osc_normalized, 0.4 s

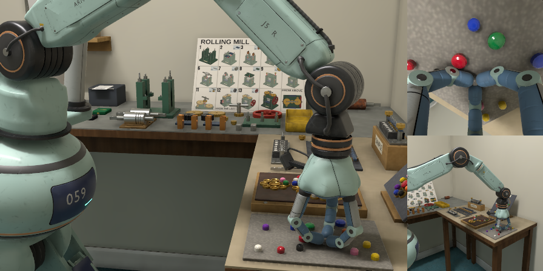R 582 -59 3, 0 0 -100, 87 50 0, 6, tips 0 -11 133, 9 5 134, -10 6 133. Camera 682 -789 367, -38 89 -25, 92 39 -1

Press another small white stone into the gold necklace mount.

[0.000, 0.000, 0.043, 0.000, 0.000, 0.000, 1.00, 0.000, 0.010, -0.003, -0.012, -0.009, -0.006, 0.004, -0.006, -0.009]
